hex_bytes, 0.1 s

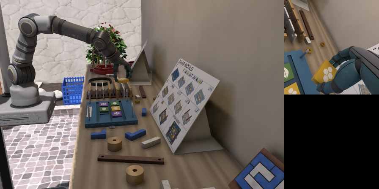R -96 313 1183, -1 100 0, 81 1 59, 49, tips 13 8 105, 17 69 105, 3 70 105. Base. Camera 490, 0 32 95, 100 0 0

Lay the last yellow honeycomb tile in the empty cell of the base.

7F47D18358007FE78E934800800800800800800800800800800800800
